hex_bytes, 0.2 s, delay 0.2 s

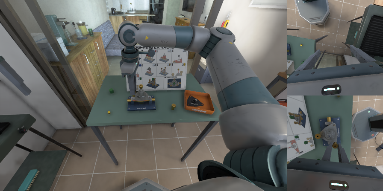R -53 343 410, 0 100 0, -16 0 -99, 23. L -475 232 249, 0 100 0, -93 0 -38, 128. Camera 468, 0 68 74, 100 0 0

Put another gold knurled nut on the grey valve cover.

801802848800800800FFF800800800800800800000
